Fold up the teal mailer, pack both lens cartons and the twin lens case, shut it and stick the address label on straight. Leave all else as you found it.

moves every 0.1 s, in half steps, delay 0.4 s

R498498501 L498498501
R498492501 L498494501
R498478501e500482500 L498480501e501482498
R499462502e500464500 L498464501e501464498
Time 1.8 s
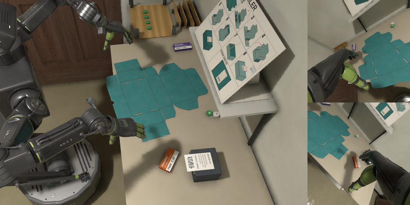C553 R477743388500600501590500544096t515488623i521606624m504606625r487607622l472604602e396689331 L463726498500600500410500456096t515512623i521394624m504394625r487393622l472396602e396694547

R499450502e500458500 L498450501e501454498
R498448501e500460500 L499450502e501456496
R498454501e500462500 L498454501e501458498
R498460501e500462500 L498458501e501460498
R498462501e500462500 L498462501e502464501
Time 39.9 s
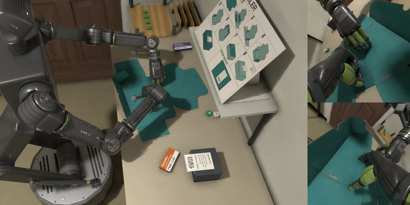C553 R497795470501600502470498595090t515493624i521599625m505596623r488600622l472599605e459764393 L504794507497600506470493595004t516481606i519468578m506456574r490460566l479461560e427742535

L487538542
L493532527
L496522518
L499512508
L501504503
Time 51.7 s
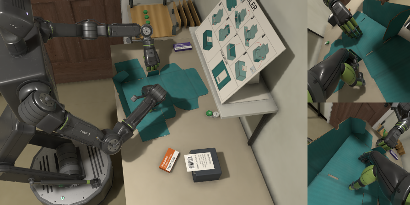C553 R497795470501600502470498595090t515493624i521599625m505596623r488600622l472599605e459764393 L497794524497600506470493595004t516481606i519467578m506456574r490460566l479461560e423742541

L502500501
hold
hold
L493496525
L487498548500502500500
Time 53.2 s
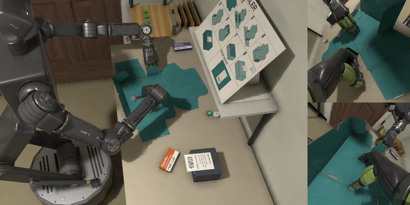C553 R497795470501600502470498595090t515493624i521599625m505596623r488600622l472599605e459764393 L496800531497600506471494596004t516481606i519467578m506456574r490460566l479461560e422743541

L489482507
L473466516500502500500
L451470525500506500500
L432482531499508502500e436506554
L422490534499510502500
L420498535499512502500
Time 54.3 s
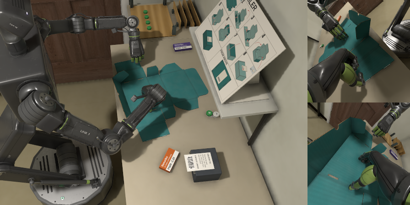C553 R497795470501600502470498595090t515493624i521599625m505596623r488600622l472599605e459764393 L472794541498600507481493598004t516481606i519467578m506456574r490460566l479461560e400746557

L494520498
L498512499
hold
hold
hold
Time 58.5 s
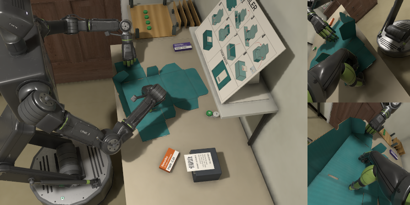C553 R497796470501600502470498595090t515492624i521599625m505596623r488600622l472599605e459764393 L465801541497600507484493599005t516481607i519467578m506456574r490460566l479461560e394749559

L518418455
L521422440
L525432430
L528446421
L530462415
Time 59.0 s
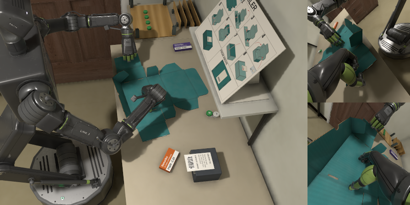C553 R497796470501600502470498595090t515492624i521599625m505596623r488600622l472599605e459764393 L467785536498600507484493598005t517482607i519467578m506456574r490460566l479461560e397744560

L533478408
L533490406
L534502408
L531510418e539504461
L517508451
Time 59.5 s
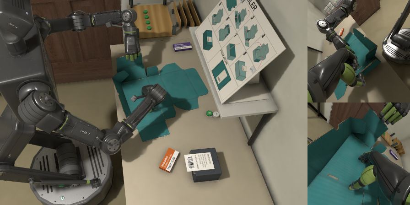C553 R497796470501600502470498595090t515492624i521599625m505596623r488600622l472599605e459764393 L475770513497600507484493599005t516481607i519467578m506456574r490460566l479461560e409743554

L508502484
L502500501
hold
hold
hold
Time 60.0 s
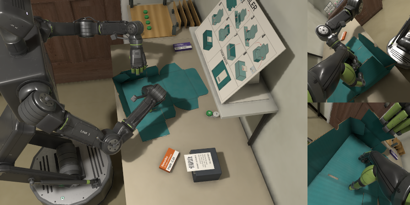C553 R497796470501600502470498595090t515493624i521599625m505596623r488600622l472599605e459764394 L481771496497600507484493598004t516481606i519467578m506456574r490460566l479461560e418743546

R498516495496500501500 L492490533
R497492497499500502500 L480480569
R491462490501504503500 L472482586
R483432483504510501500 L468486584
R473414469506514502500t500499500l501498501 L472482568
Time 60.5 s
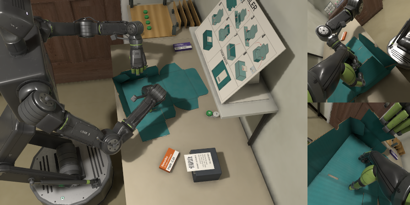C553 R497795470501600502470498595090t515493624i521599625m505596624r488600622l472599605e459764393 L480771497497600506484493599004t516481606i519467578m506456574r490460566l479461560e416743547

R472412460508518503500 L479476548500498500500
R474430455509524503500 L490474522496488499500
R477454452510528501500 L497472501495478496500
R478476448513530500500 L500470494493472495500
R480490448513532500500 L498472493492472497500
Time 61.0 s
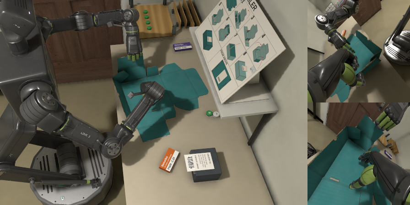C553 R493781465499600506478494597089t515495625i521599625m504599626r488600622l472598605e458764385 L474766518498600506484494599004t516481606i519467578m506456574r490460566l479461560e407740557

R480498448511534500500 L498482495494482498500
R481500447511534498500
R481502445513534498500e425522448
R479502444513534498500e419520454
R479502446511534498500
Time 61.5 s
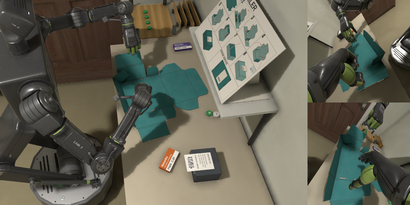C553 R487772452502599517506483598090t515494625i521599625m504599626r488600622l473597606e446769370 L473759519500600500464500593004t516481606i519467578m506456574r490460566l479461560e402740560

R480502448510530497500
R488502468507518498500
R495500490502506501500
hold
hold
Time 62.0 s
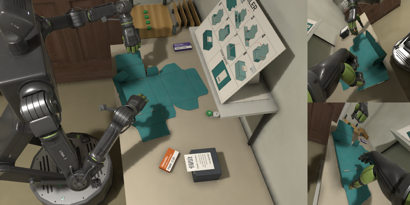C553 R482772437512595527539470587089t515494625i521599625m504599626r488600622l473597606e424774356 L473759519500600499463501593004t516481606i519467578m506456574r490460566l479461560e402740560

hold
hold
L496496499
R496500499 L494496498
hold
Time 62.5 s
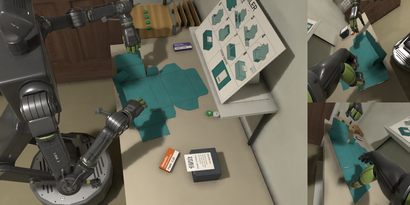C553 R482773436513595528541469586089t515494625i521599625m504599626r488600622l473597606e422774356 L473759519500600499463501593004t516481606i519467578m506456574r490460566l479461560e402740560

hold
hold
Lt500501502i500500506m500500501
Lt501505510i501492528m500499514r500500503l500501501
Lt501516516i502467545m499489534r499497528l501502516
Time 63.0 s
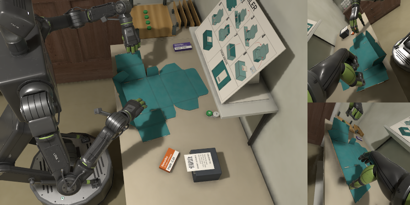C553 R482773435513595528541469586089t515494625i521599625m504599626r488600622l473597606e422774356 L473758518500600500463501593004t516481606i519467578m506456574r490460566l479461560e402740560

Lt500526515i501439540m498459547r497470552l499488540
Lt500526507i501438518m498445536r497442550l494455546
Lt498516501i500458500m499454517r499442527l492434525
Lt498506498m500473502r500461505l492446503
Lm500488499r500482498l499476494
Ll500492496
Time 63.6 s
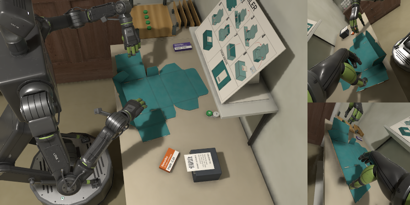C553 R482773435513595528541469586089t515494625i521599625m504599626r488600622l473597606e422774356 L473758518500600500463500593074t517506625i521412628m504422623r488435617l478450600e402740560

Lt500501500m500497500
hold
Ri499501500m500499500
Rt500498499i498503500m500486498r500492500l500498501
Rt500496499i496505500m500459483r500465493l501483504
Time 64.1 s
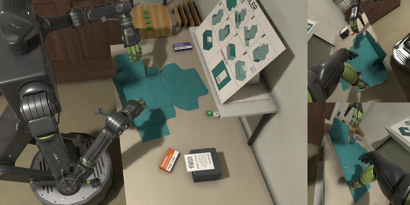C553 R482773435513595528541469586089t515494625i521599625m504599626r488600622l473597606e422774356 L473758518500600500463501593096t515512623i521396625m504394625r487393622l472396602e402740560

Rt500494499i495505499m501449460r501445471l505453494
Rt500495499m502463454r502451453l507444468
Rm502484467r502475453l505462452
Rr501495473l501487462
Rm500499495r501500493l500500484
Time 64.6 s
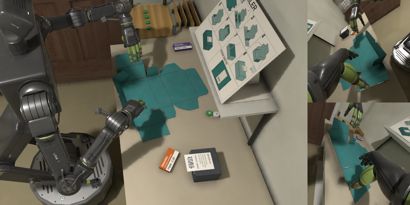C553 R482773435513595528541469586076t515491624i517604624m504559609r488565614l474577609e422774356 L473758518500600500463501593096t515512623i521396625m504393625r487393622l471395602e402740560

Rm500500498r500500498l500501496
Rr500500498l500501497
Rr500500498
Rr500500498
Rl501500500
Rt500506501i499497501 L499498497t500493502i500503501m500504500r500504500l501503502
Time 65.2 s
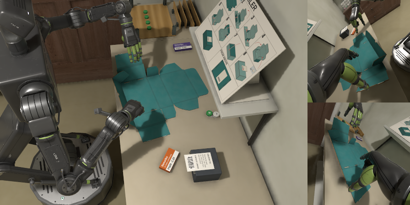C553 R482773435513595528541469586071t515488623i515605624m506544575r490540566l478539560e422774356 L473758518500600500463500593096t515512623i521396625m504393625r487393622l471395602e402740560

R493500502501502498500t500516501i499489502 L504502482t500483502i500512501m500512500r500512500l501509505
R486502504503506499500t500515499i500488501 L511506462t500484501m500512500r500512500
R481504506503508499500t500513495i500488498 L514508450502502501500i500509499m500512500r500512500l500509504
R481504506503508499500t500511488i500490492 L514510448t500497500i500499500m500502500r500505500
R483502507503506497500t501511484i501487482 L515510450i501500500m500502500l500501500
R483504507503506499500t501510487i501489484 L515510452i500502500m500503500r500501500l500502501
R481504506503506499500i501492490 L515512452502502501500l501502501
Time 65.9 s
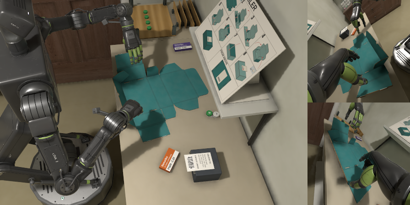C553 R479774436514595528544468584048t515505623i515592625m506544575r490540566l479539560e419775356 L475760512500600500463500593074t515496625i521409626m504406625r487406622l472404607e406741557

R481504506503506499500 L514520454l500502501
R483502507503508497500t500503500i500499500 L512528460r500501500
R483502507503508497500t500506499i500498499m500500498r500501499l500500499 L507538468t500500499
R481504506503506499500t500501500i500499500m500500499r500501500 L505544480
R481504506503506499500t500502499i500496499m500500499r500500499 L503550486
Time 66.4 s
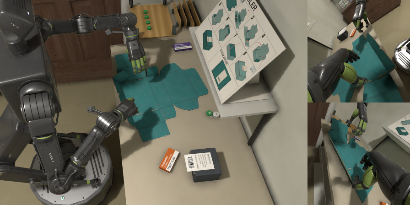C553 R475775438517594530548465580026t516518606i516576607m506544575r490540566l479539560e411777358 L480764499499600501464498593070t515496625i521411626m504411625r487409622l473408608e413744550

R488502504t500497501i500500501m500500501r500500501l500500501 L501550492
Rt500498500 L499550496
L499552496501500498500
L499552496
L499548496
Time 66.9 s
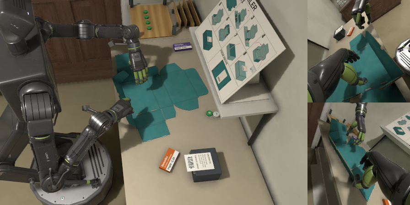C553 R471776440521593531553463576022t516521606i517573607m506544573r490540565l479539559e403779360 L482777493499600501464498593070t515495624i521411626m504411625r487410622l472409609e412749546

L499546496
L499536496
L499528497
L500516500
hold
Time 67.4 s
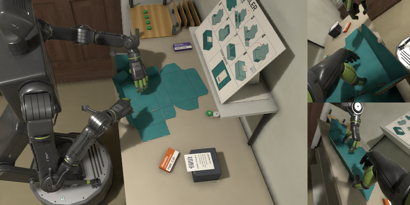C553 R471776440521593531553463576025t516519606i516574608m506544574r490540566l479539560e404779360 L482791492499600501464498593070t515496624i521411626m504411625r487410622l472409609e410755543

hold
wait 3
L499498502
hold
hold
Ri502497502
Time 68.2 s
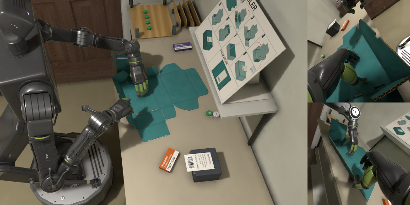C553 R471776440521593531553463576025t516519606i516574608m506544574r490540566l479539560e404779360 L482796492500600502464498593070t515496624i521411626m504411625r487410622l472409609e409756543

Ri504494503
Ri504489496
Ri503489495
Ri502489494
Ri501490494
Ri500491493
Ri499491493
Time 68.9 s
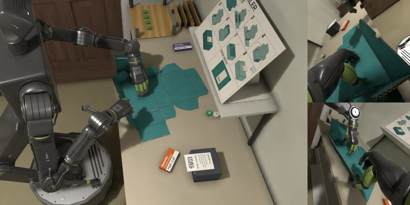C553 R471776440521593531553463576019t516519606i521564606m506544574r490540566l479539560e404779360 L482796492500600502464498593070t515496624i521411626m504411625r487410622l472409609e409756543

Ri499492492
Ri500493492
Ri501493492
Ri499494494
Ri499494495
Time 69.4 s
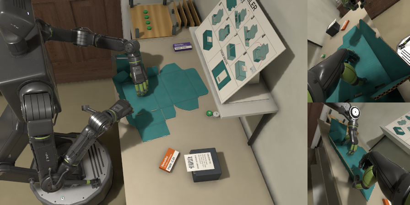C553 R471776440521593531553463576012t516519606i521550596m506544574r490540566l479539560e404779360 L482796492500600502464498593070t515496624i521411626m504411625r487410622l472409609e409756543

Ri499494495
Ri499494495
Ri499495494
Ri499495494
hold
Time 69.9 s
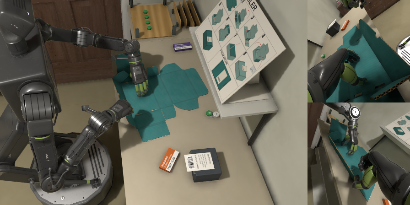C553 R471776440521593531553463576007t516519606i520540586m506544574r490540566l479539560e404779360 L482796492500600502464498593070t515496624i521411626m504411625r487410622l472409609e409756543

Ri500498498
hold
L498500499
L498506499
L498510499
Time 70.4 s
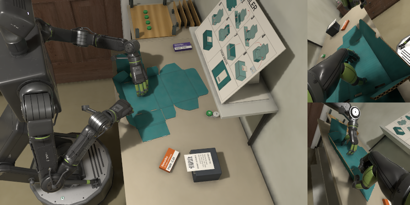C553 R471776440521593531553463576004t516519606i519533578m506544574r490540566l479539560e404779360 L482796492500600502464498593070t515496624i521411626m504411625r487410622l472409609e409756543

L497514501
L497518501
L497524501m500499501
L497526501i501500500m500498501
L497530503i501499500
hold
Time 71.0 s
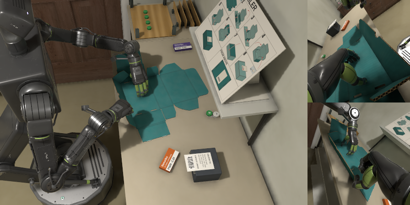C553 R471776440521593531552463576004t516519606i519533578m506544574r490540566l479539560e404779360 L483796492501600500465500593069t515496624i521411626m504412625r487410622l472409609e409757542

Lt499499501i500498500m499496501
hold
Lt499498501
Lm499495501
R509516503 L497532503
R518546504500502500500 L497534503i500497500
R524562504 Lm499494501
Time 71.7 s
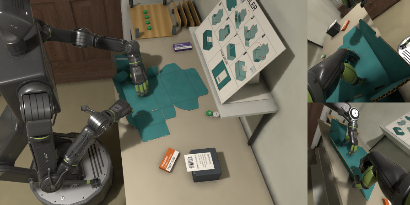C553 R471776439521593531552463576004t516519606i519533578m506544574r490540566l479539560e403779360 L483796491501600501464500593069t515496625i521412625m504412625r487410622l472409609e409757542

R529558508e492504510
R533538509500496500500 Lt498498500
R533510509500488500500 Lm498493501
R535494508498482499500
R536488513499480502500
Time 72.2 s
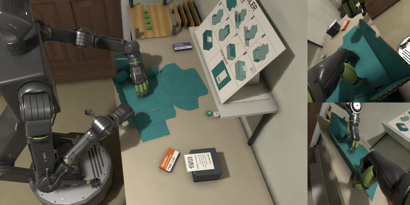C553 R475787440521593531553462576004t516519606i519533578m506544574r490540566l479539560e401779361 L483796491501600501464499593069t515496625i521412625m504412625r487410622l472409609e409757542

R534486518499478502500 Lm499493501
R530486523500474500500
R525486530500472500500 Li501496499
R522486535502472501500 Lm499493502
R516488539502470501500 Li500496500
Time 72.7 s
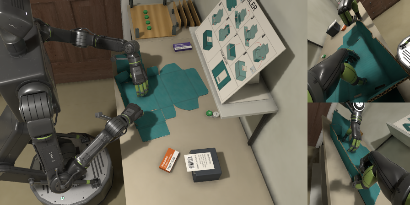C553 R483786444516593533540463584004t516519606i519533578m506544574r490540566l479539560e417777359 L483796491501600501464500593070t515496624i521411625m504411625r487410622l472409609e409757542

R508490543500470500500 Li500500501
R499492546500468500500 Li499503501m499492502
R492494548499468502500e542496542
R485498548499468502500 Lt497496500i500504500m499491502
R478504545500468500500
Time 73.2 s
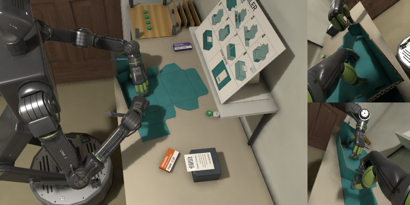C553 R487783454505593537513463592005t516518606i519533578m506544574r490540566l479539560e434774364 L483796491501600501464499593072t516497624i521407625m504412625r487410622l472409609e409757542

R471510539500470500500 Li500505500m499490502
R467514533502472501500
R465518526502480501500
R467520520499492502500 Lt497496500m499490502
R470518513 Lt497495500
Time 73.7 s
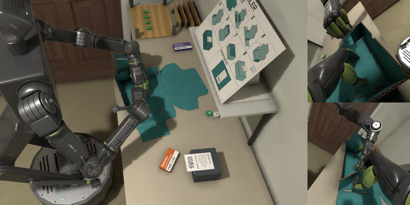C553 R481783465495593537487463592004t516519606i519533578m506544574r490540566l479539560e443773374 L483796491501600501464500593071t516497624i521409625m504412625r487410622l472409609e409757542

R476514507500500500500
R486508504 Lm499489502
Li499503500
R513496498 Lt496495501
R533484490
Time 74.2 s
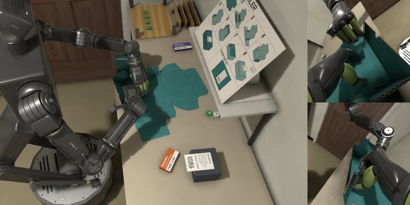C553 R471788470491593536479463590004t516519606i519533578m506544574r490540566l479539560e440775376 L483796491501600501464500593070t516496624i521411625m504411625r487410622l472409609e409757542

R542476483500506500500 Li500501501
R540478478500514500500 Li501498500m499490502
R535482474499520502500
R533482471499524502500 Li501497500
R528484469500524500500 L497532501
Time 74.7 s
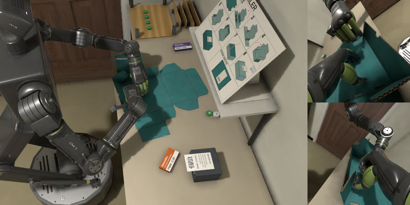C553 R477784467493593537482462591004t516519606i519533578m506544574r490540566l479539560e443773375 L483796492501600501464500593068t516495625i520413626m504411625r487410622l472409609e409757542

R520488467500524500500
R515490463500526500500 Lt496497500
R513490462500526500500 Lt498497500i500501500m500498501
R516492472494514500500 Lt499493500i500504500m500501500
R525494490485490499500 Lt500489500i499506500m500503500
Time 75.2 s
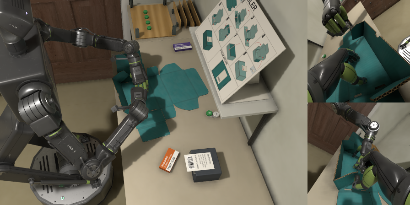C553 R484780460500593538500462593004t516519606i519533578m506544574r490540566l479539560e440772369 L483796492501600501464500593070t516495625i521410626m504411625r487410622l472409609e409757542

R530496504481474500500 Lt500489500
R533498508478468501500 L496532505t500490500i500504500m500501500
R540506506477468500500 Lt499492500i500503500
R554514502477470498500 Lt499494500i500502500m500500501
R571526497479474499500 Lt499495500i499502500
